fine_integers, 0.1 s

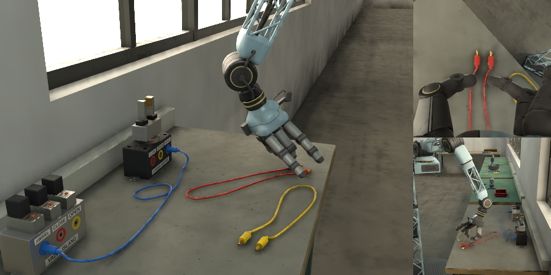R 297 -593 55, -47 -15 -87, -42 90 7, 20, tips 0 -23 158, 30 124 157, 0 20 160, -30 124 157. Camera 499 535 514, 1 -94 -34, -100 -1 0
29749,-59296,5547,5968,-25643,534,2040,0,-2324,15787,3035,12446,15663,0,2047,16013,-3034,12428,15738

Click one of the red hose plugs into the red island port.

28811,-60359,3743,6027,-25627,547,2096,0,-2343,15781,3034,12450,15657,0,2090,16018,-3034,12454,15714
